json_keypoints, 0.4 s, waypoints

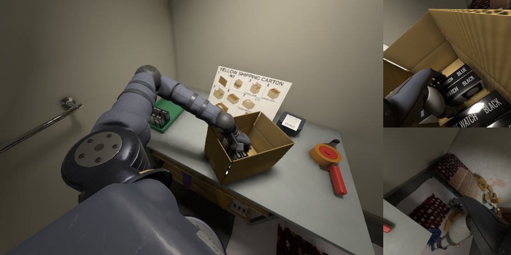R 597 -378 1060, -6 14 -99, 40 -90 -15, 90, tips 15 -6 124, 21 99 125, 4 99 125, -13 99 122, -28 100 105. L 478 152 856, -8 -4 -100, -87 48 5, 67, tips 15 -6 125, 21 -88 125, 4 -87 125, -12 -88 122, -27 -89 109. Base. Head 48 48. Camera 103 59 1389, 45 50 -74, 74 -67 0
{"right": {"points": [604.3, -394.8, 1178.6, 575.3, -328.1, 1068.4, 619.3, -427.9, 1051.7], "thumb": [14.9, -6.2, 124.2], "index": [20.6, 99.3, 125.2], "middle": [4.1, 99.0, 125.0], "ring": [-12.5, 99.4, 121.6], "little": [-28.0, 99.7, 104.9]}, "left": {"points": [487.6, 156.6, 976.0, 439.9, 172.8, 858.7, 515.8, 131.0, 854.2], "thumb": [15.2, -5.5, 124.6], "index": [21.1, -87.6, 124.9], "middle": [4.1, -87.0, 124.9], "ring": [-12.4, -87.7, 121.5], "little": [-27.3, -89.0, 108.9]}, "base": [0.0, 0.0, 0.000], "head": [0.839, 0.836]}

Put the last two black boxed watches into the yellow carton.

{"right": {"points": [604.2, -394.6, 1178.7, 575.3, -327.9, 1068.4, 619.2, -427.7, 1051.7], "thumb": [15.5, -5.2, 124.1], "middle": [4.1, 99.2, 125.0], "ring": [-12.5, 99.6, 121.6], "little": [-28.0, 99.7, 105.0]}, "left": {"points": [488.6, 157.6, 1008.9, 440.6, 173.8, 891.7, 517.0, 131.8, 887.1], "thumb": [15.2, -5.8, 123.9], "index": [21.0, -87.7, 124.8], "middle": [4.1, -87.3, 124.9], "ring": [-12.3, -87.6, 121.1], "little": [-27.4, -89.4, 108.9]}, "base": [0.0, -0.2, 0.000]}
